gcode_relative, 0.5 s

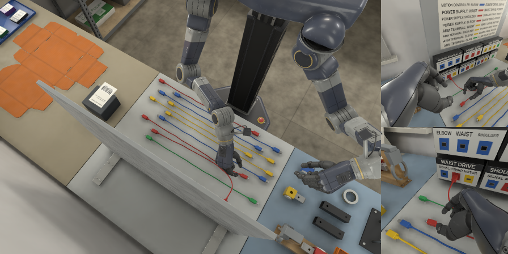R 463 200 62, -5 60 -80, 100 8 0, 12, tips 15 28 124, 15 67 126, 7 43 74, -10 40 66, -21 39 60. L 417 364 277, -2 -62 -79, -96 24 -17, 12, tips 15 -28 124, 16 -65 125, 6 -44 74, -10 -40 66, -22 -39 60. Base. Camera 739 180 1056, -31 -23 -92, -54 84 -3

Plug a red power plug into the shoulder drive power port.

T1 G91 G1 X-0.8 Y17.6 Z-35.1 A0.0 B0.0 C0.0 S12.5
T2 G91 G1 X0.0 Y0.0 Z0.0 A0.0 B0.0 C0.0 S11.6
